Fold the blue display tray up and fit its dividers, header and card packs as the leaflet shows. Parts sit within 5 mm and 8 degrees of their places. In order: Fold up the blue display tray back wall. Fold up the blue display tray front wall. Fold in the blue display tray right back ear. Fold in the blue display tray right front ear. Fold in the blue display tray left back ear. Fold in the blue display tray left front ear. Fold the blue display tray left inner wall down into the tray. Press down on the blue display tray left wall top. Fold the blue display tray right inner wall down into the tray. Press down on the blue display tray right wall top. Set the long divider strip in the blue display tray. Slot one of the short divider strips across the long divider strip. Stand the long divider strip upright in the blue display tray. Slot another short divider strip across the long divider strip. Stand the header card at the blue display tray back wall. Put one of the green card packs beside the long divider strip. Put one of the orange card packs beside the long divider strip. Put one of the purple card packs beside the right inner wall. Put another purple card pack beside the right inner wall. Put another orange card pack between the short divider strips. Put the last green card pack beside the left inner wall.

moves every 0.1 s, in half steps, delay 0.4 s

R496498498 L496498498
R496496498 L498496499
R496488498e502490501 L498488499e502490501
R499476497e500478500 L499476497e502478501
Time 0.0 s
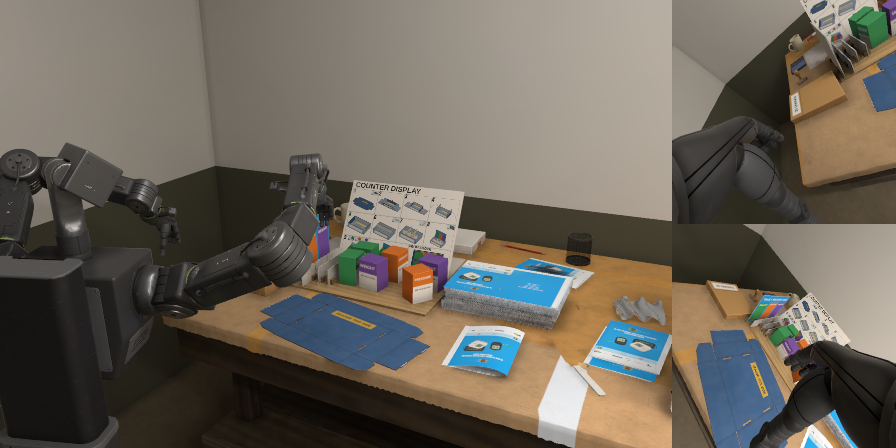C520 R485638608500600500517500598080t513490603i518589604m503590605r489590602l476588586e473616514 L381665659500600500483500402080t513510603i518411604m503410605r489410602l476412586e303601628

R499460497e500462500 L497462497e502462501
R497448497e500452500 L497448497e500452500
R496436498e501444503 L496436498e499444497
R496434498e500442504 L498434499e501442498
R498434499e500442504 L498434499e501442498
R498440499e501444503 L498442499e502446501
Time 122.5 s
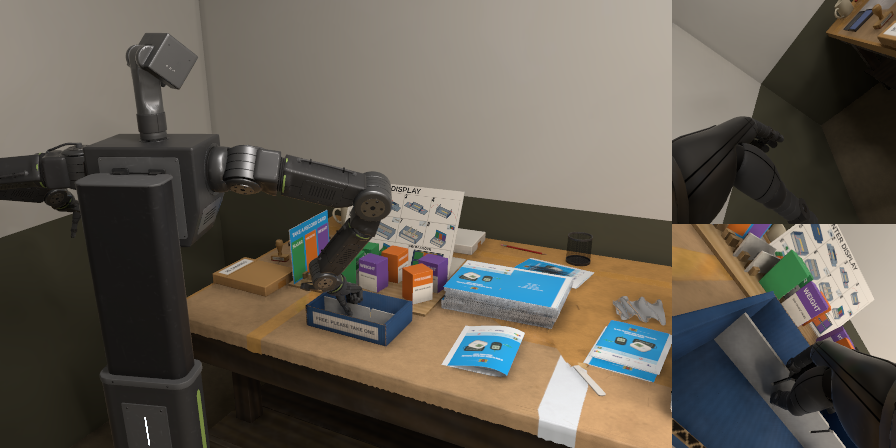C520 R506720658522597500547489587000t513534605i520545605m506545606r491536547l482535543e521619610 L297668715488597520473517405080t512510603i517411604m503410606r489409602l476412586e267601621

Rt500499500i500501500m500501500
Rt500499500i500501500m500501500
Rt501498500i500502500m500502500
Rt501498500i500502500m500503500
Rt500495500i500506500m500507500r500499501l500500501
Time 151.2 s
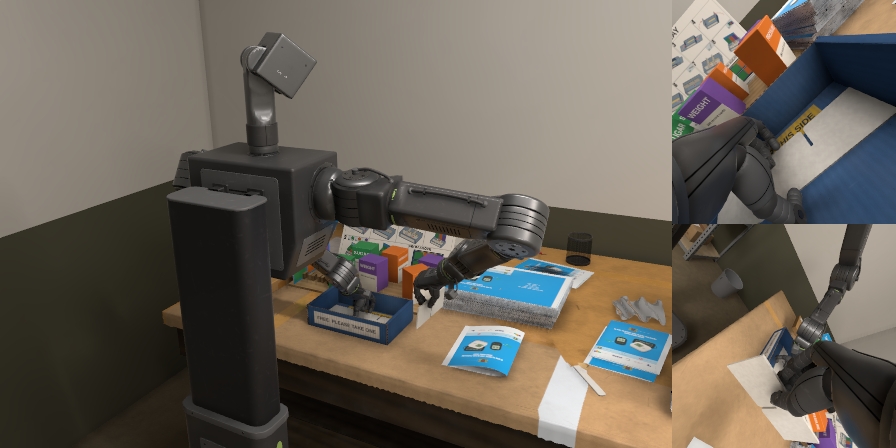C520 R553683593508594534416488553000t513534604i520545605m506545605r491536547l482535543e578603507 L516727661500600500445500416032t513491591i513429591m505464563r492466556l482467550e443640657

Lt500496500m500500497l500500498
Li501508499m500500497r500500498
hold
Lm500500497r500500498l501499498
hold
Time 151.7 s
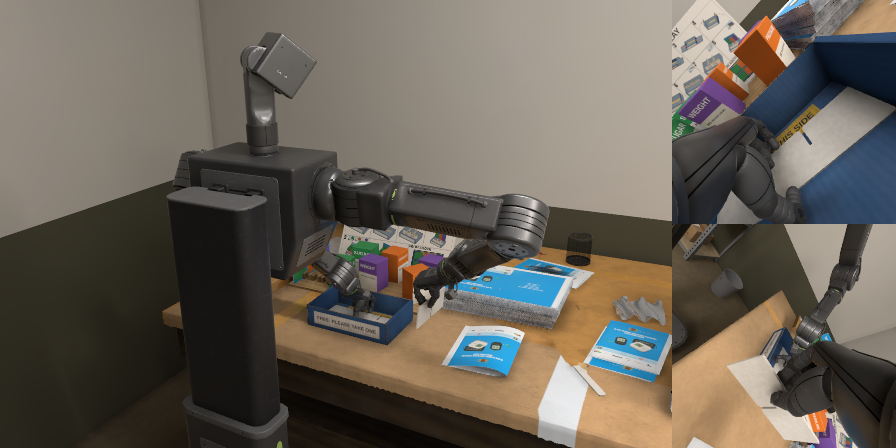C520 R553683593508594534416488553000t513534604i520545605m506545605r491536547l482535543e578603507 L516727661500600500445501416032t512490591i512429592m505463559r492466553l482467547e443640657

hold
L494500498t500495500m500500498r500500498l500500498
L494496498
L495490496
Rt500510497m499496498 L495486496i501507499m500499499r500499498l500499499
L495484496
L495486496
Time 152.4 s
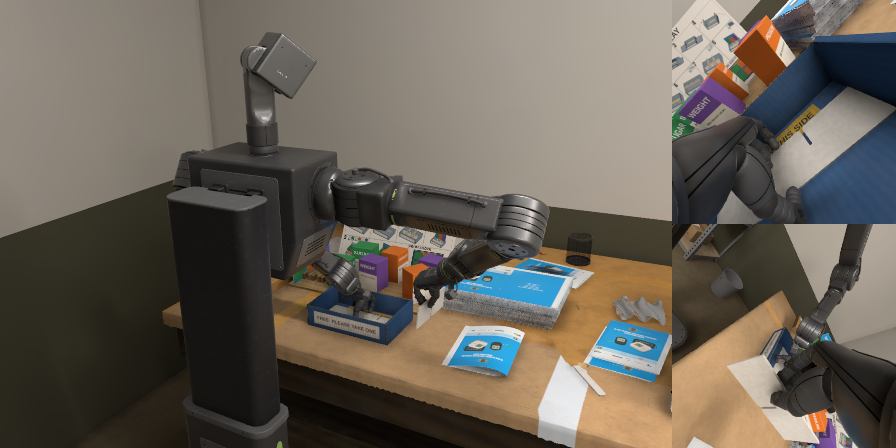C520 R553683593508594534416488553000t513534604i520545605m506545605r491536547l482535543e578603507 L516727661500600500445500416032t512490591i512429592m505463554r492466550l482466544e442640657

L497490497
Lr499499499
hold
hold
L496492498500498500500
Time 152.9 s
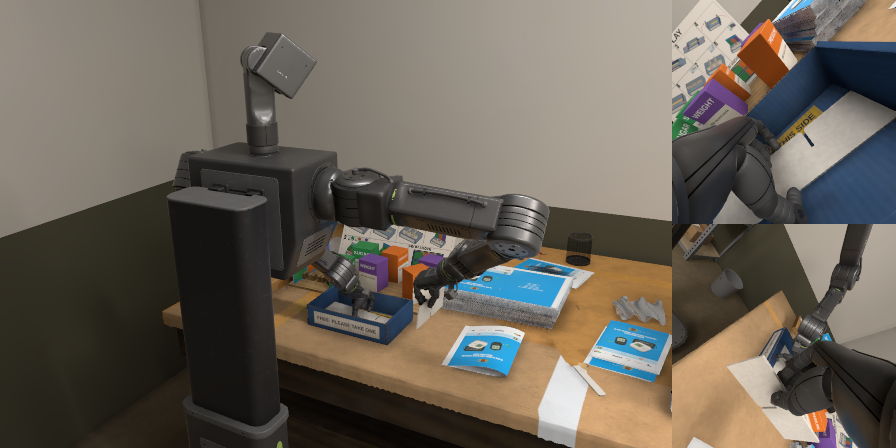C520 R553683593508594534416488553000t512534605i519545605m505545605r491536547l482535543e578603507 L515725660500600500445500416032t512491592i513430592m505462553r492465547l482465543e442639658

L497486497
L495482496500496500500
L495480496
L495478496500496500500
L495476496
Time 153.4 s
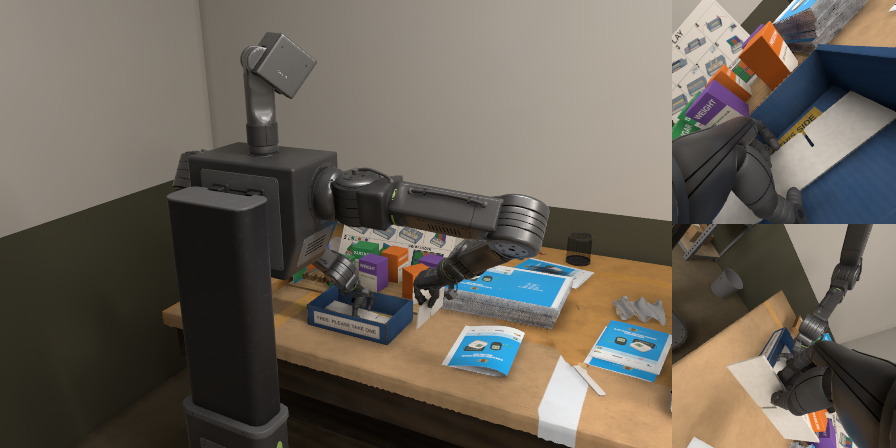C520 R553683593508594534416488553000t512534605i519545605m505545605r491536547l482535543e578603507 L515724660500600500446500416032t512491592i513430592m505462553r491465547l482465543e441638658

L495476496
L495476496
L495474496
L496472494e500482511
L493470495
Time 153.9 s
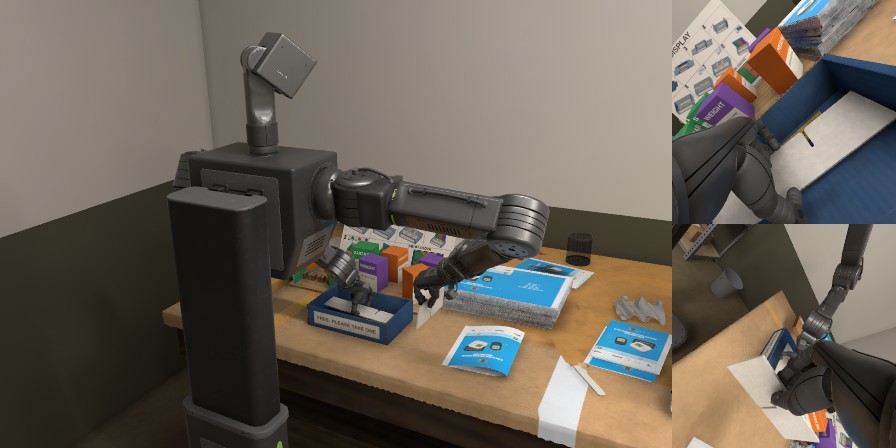C520 R553683593508594534416488553000t512534605i519545605m505545605r491536547l482535543e578603507 L515720659500600500448500415032t512491592i513430592m505462553r491465547l482465543e440637660

L494472493
L494472493
L496472494
L496470494
L493470495
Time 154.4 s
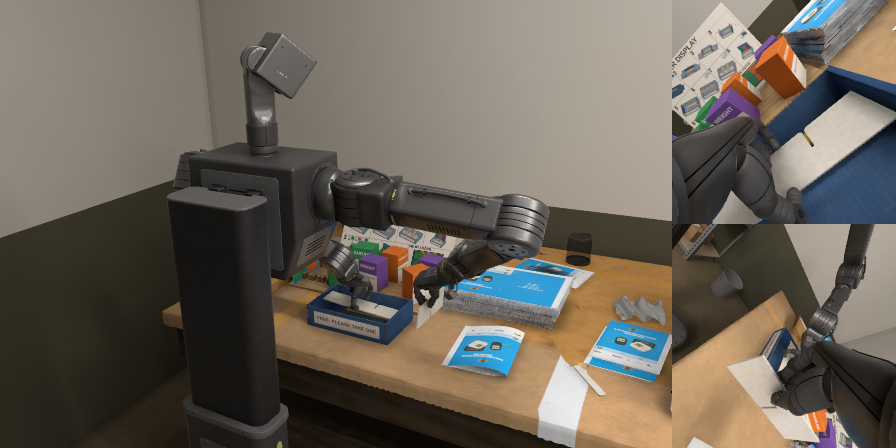C520 R553683593508594534416488553000t512534605i519545605m505545605r491536547l482535543e578603507 L514715658500600500448500415032t512491592i513430592m505462553r491465547l482465543e439634662

L493470495
L493474495
L495480496
hold
hold
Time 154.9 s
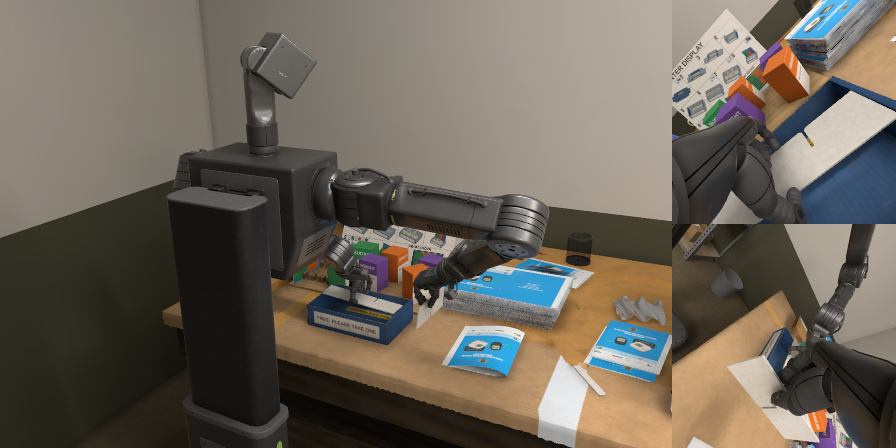C520 R553683593508594534416488553000t512534605i519545605m505545605r491536547l482535543e578603507 L514709657500600500448500415032t512491592i513430592m505462553r491465547l482465543e438631663

hold
hold
L482500491498508499500
L466502484498516499500e472490510
L451504477496522498500e457488515
L446504478496526498500e451486514
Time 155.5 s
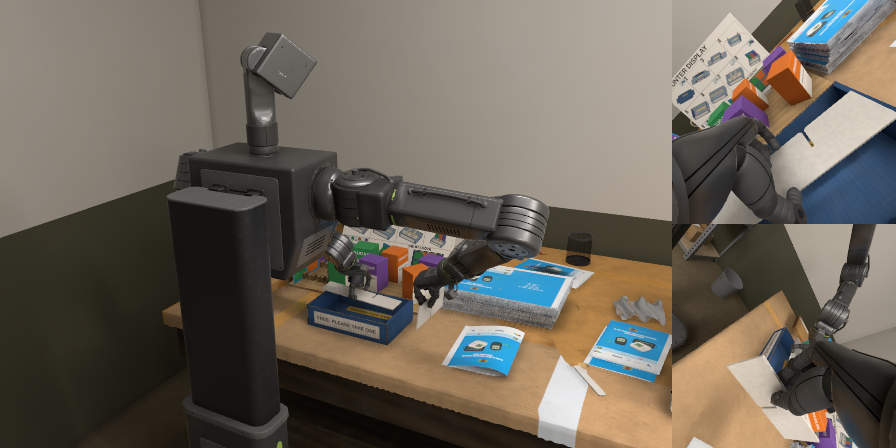C520 R553683593508594534416488553000t512534605i519545605m505545605r491536547l482535543e578603507 L514707657500600500448500415032t512491592i513430592m505462553r491465547l482465543e437630664

L445504475494526498500e447488513
L447504476494528498500e448488511
L447504476494526498500e449490509
L451504477496526498500e453490509
L456506480497522497500e461492505
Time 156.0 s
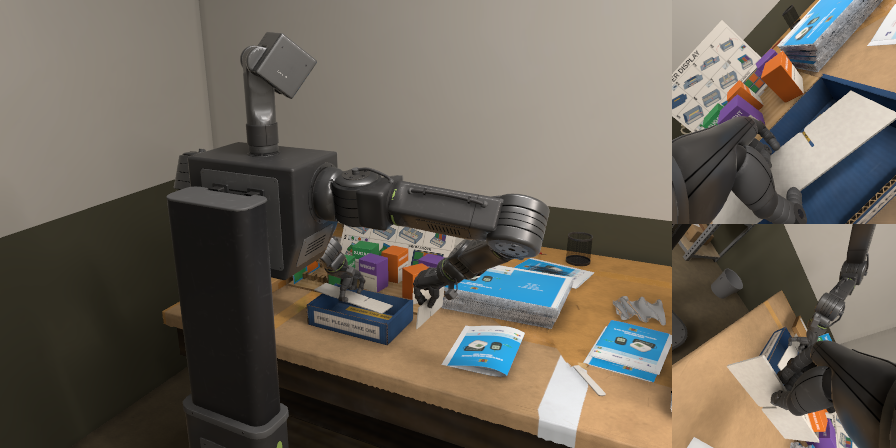C520 R552683593508594534416488553000t512534605i519545605m505545605r491536547l482535543e578603507 L506707653501600498437499423032t512491592i513430592m505462553r491465547l482465543e430628666

L464508483496518498500e469496502
L474510489498512499500e478500500
L482512492498508499500e486504498
L488514497
L494516498
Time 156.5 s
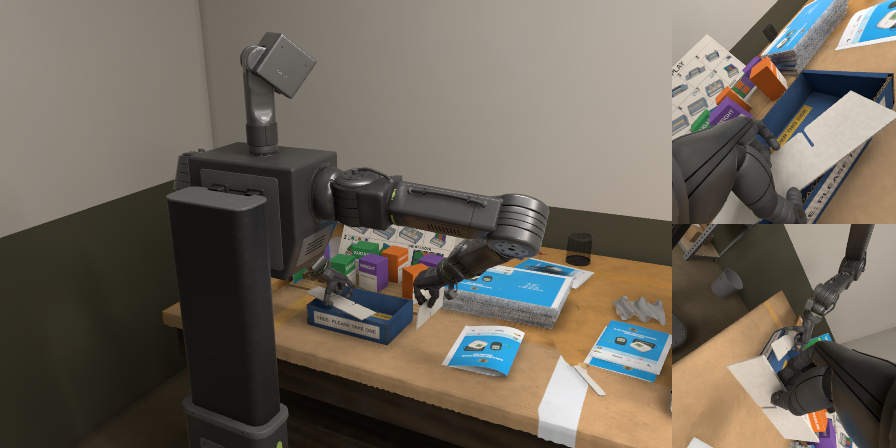C520 R553683593508594534416488553000t512534605i519545605m505545605r491536547l482535543e578603507 L497709649502600495425498434032t512491592i513430592m505462553r491465547l482465543e421627668

hold
L498506499
hold
hold
Lt501496499i501505499r500499500
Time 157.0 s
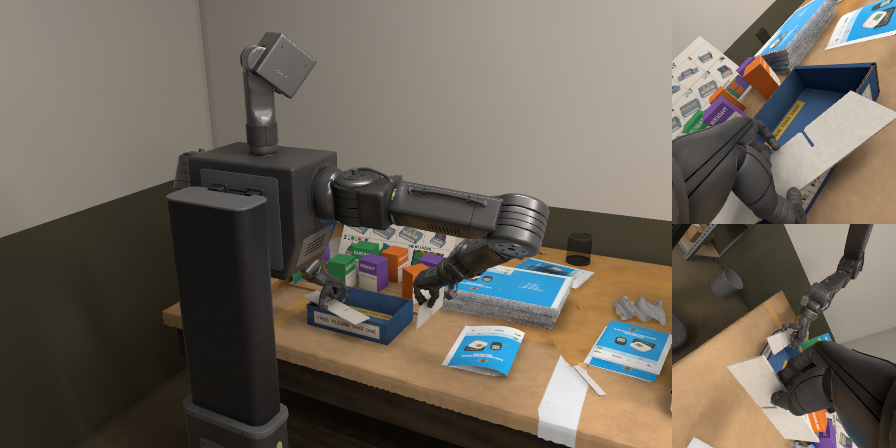C520 R553683593508594534416488553000t512534605i519545605m505545605r491536547l482535543e578603507 L495711648502600494422498437032t512491592i513430592m505462553r491465547l482465543e419628667

Lt500498500i500502500r500499500
Lt500501501i500499501r500501500
Lt501502501i499498502r500501500
Rt500510496m500496498 Lt501503502i500497503
Lt500503503i500497504
Lt499505506i500494507m500500501r500500501l500501501
Lt499505507i500495507m500501505l501502502
Lm500501506r500501505l500501504
Lm500501506r500501503l500501503
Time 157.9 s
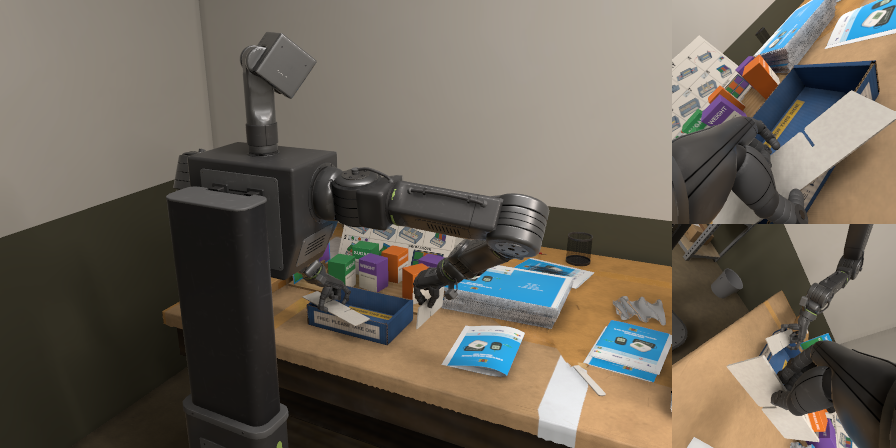C520 R553683593508594534416488553000t512534604i519545605m505546605r491536547l482535543e578603507 L495712648502600495422498437037t513494594i513426595m505462553r491465547l482465543e419628667

Lt500501501m500500504
Lm500500503r500499503l500500501
L498496499l500500501
L498482499
L498466499r500500502l500500501
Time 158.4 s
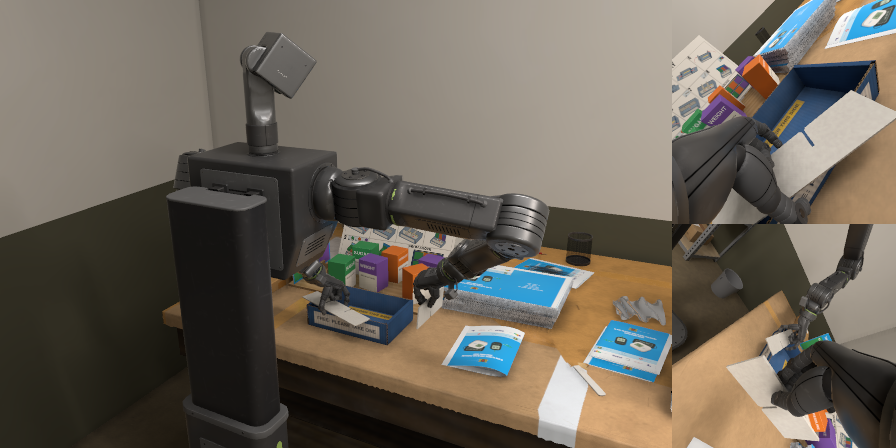C520 R553683593508594534416488553000t512534604i519545605m505546605r491536547l482535543e578603507 L495712648502600494422498437044t512499601i513421602m505464560r492466551l482467547e419628667

L498452499l501500501
L498448499l501500501
L496462498r500501501l501500501e498472510
L496478498l500500502e501480507
Le503490503
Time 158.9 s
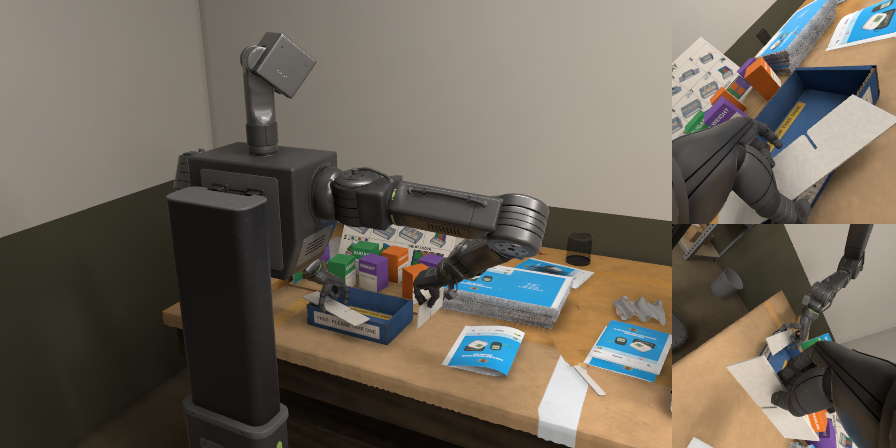C520 R553683593508594534416488553000t512534604i519545605m505546605r491536547l482535543e578603507 L495708648502600495422498437044t512500601i513421602m505464562r492465555l482467548e418626668

hold
hold
hold
Lt501501501i501498501m500500504
Lt501504502i503495503m499498518
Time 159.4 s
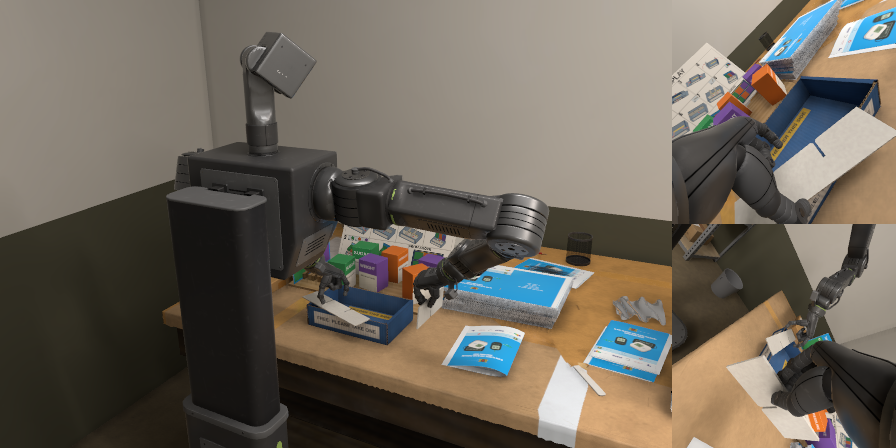C520 R553683593508594534416488553000t512534604i519545605m505546605r491536547l482535543e578603507 L495703648502600495422498437044t512500601i513421602m505464562r492466556l482467550e418623669

Lt500507503i505493503m499480536
Lt501508501i505495502m500453537
Lt500507500i505495500m501455524
Lm501467507
Lm501485500
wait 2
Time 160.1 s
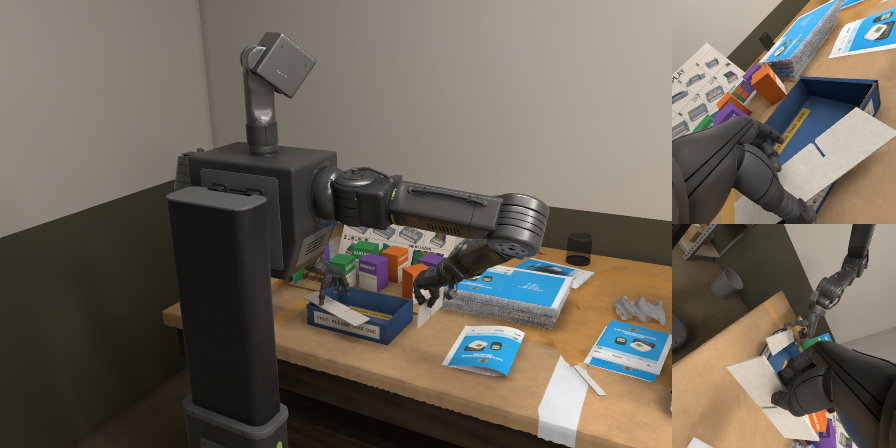C520 R553683593508594534416488553000t512534604i519545605m505546605r491536547l482535543e578603507 L495703648502600494422498437071t513508604i518413605m504434603r492466556l482467550e418623669

L504500506490500513500t500493501i500503501m500503500
L511504511483502525500t500487501i500508501m500509500
L516504513474502537500t500484501i500512501m500512500
L518504514471502540500t500487501m500512500
L520502515470502542500t500487500i500505498m500512500
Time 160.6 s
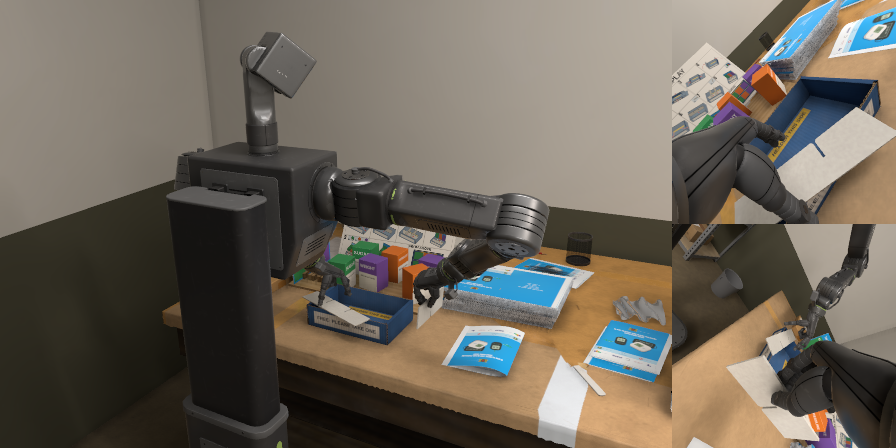C520 R553683593508594534416488553000t512534604i519545605m505546605r491536547l482535543e578603507 L495703648502600494422498437080t513511603i520411604m506411605r492466556l482467550e418622669

L520504515470500542500t499487500i500506499m500512500
L520504515471500540500t500493500i500510500m500512500
L518504514471500540500t500496500i500512500m500505500
L518504514471502540500t500497500i500511500m500505500
L518506514470502542500t500497499i500500499m500502499
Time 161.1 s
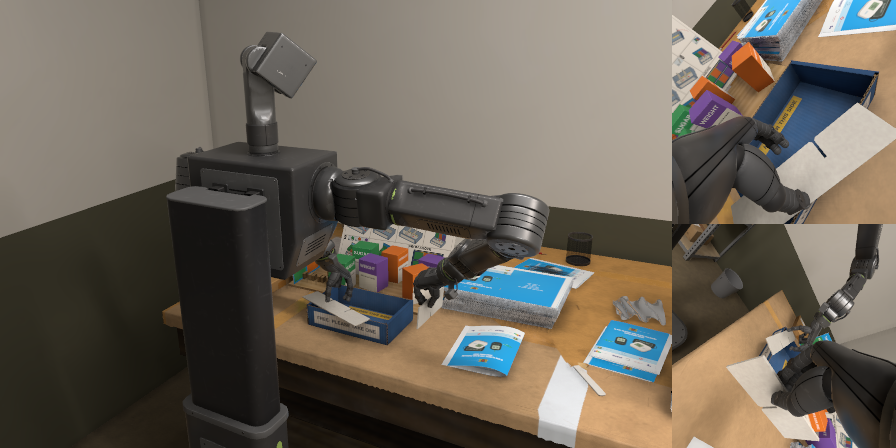C520 R553683593508594534416488553000t512534604i519545605m505546605r491536547l482535543e578603507 L497704650477595477426468441050t513490605i520425605m505428605r492466556l482467550e431615670

L517508511470502542500t500491499i499500500m500506499r500500498l500500498
L517508511471502540500t500500499i500502500m500501500r500500499l501500500
L514512508472502536500t500497500i500506500m500502500l500500499
L510518506476502531500t500503501i500503500m500499501r500500501l500500501
L504528502482500523500
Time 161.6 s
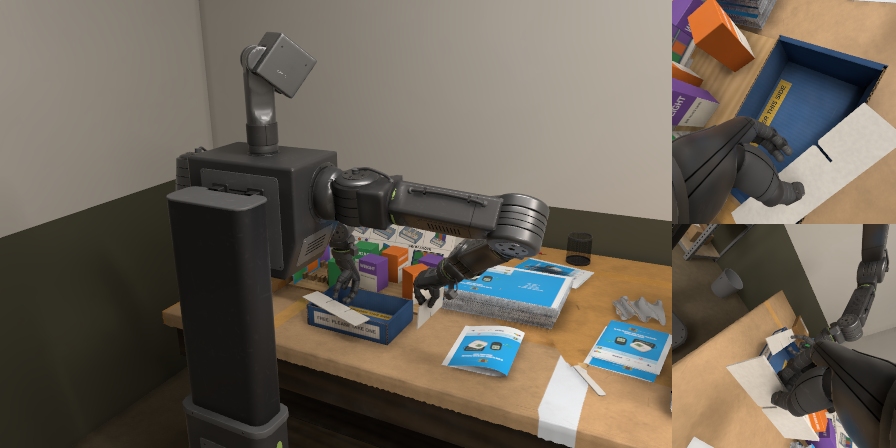C520 R553683593508594534416488553000t512534604i519545605m505546605r491536547l482535543e578603507 L501705653452578460439437451031t513482604i520437605m505438605r492466556l482467550e445616666

L498534499489500517500
L489528491t500501500
L480516485
L473506480e486494514
L472500480
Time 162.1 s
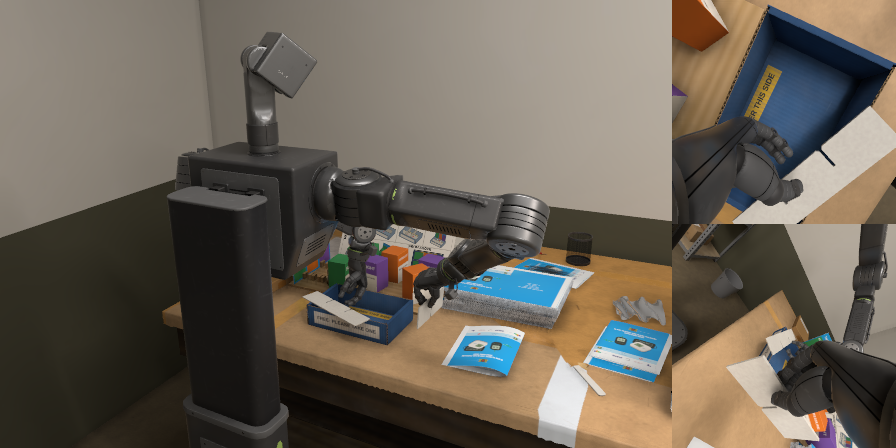C520 R553683593508594534416488553000t512534604i519545605m505546605r491536547l482535543e578603507 L503708654436557448456418464028t513481605i520440605m505440606r492466555l482467550e457626658

L478498486
hold
hold
hold
hold
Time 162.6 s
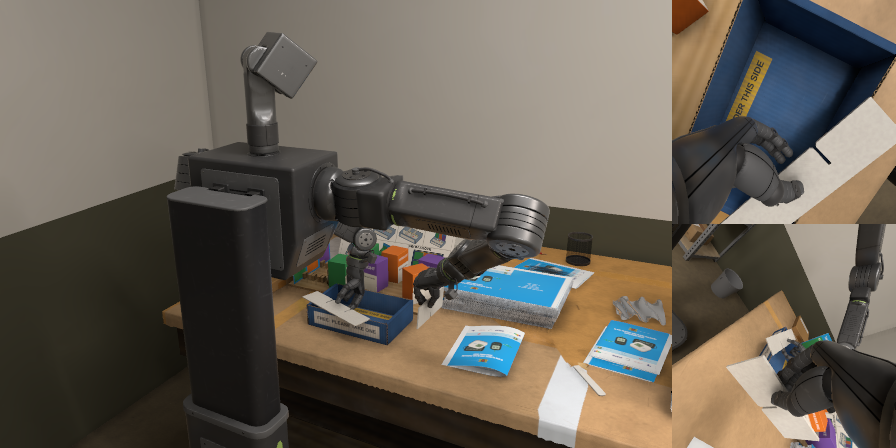C520 R553683593508594534416488553000t512534604i519545605m505546605r491536547l482535543e578603507 L499711651435554448458416465029t513482605i520440605m505440606r492466555l482467550e455626659

Lt500494500i500505500m500506500
L496500498
Lt500494500i500505500m500506500
Lt500495500i500505500m500506500
Lt500495500i500505500m500506500
Lt500495500i500505500m500506500
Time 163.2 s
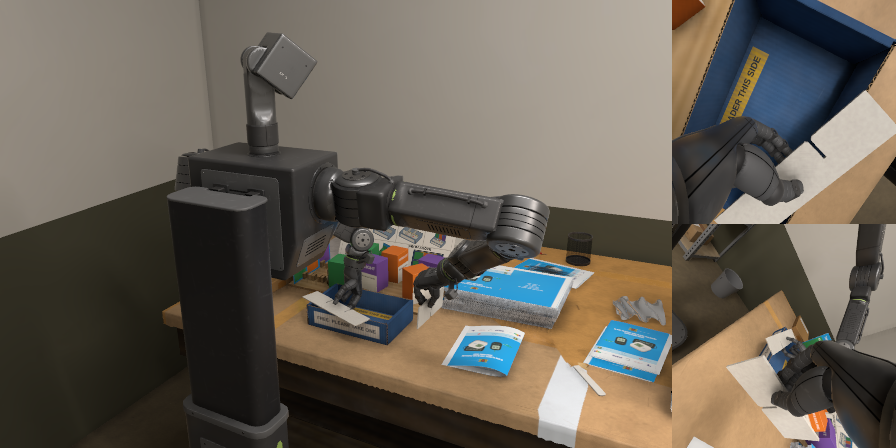C520 R553683593508594534416488553000t512534604i519545605m505546605r491536547l482535543e578603506 L498711651435554447458416465021t513478605i520444605m505444606r492466555l482467550e454625659

Lt500495500i500506500m500506500
Lt500498500i500506500m500506500
Lt500500499i500506499m500506499
Lt500496499i500503500m500502499
Lt501491497i500502499m500502498r500500499l501500499
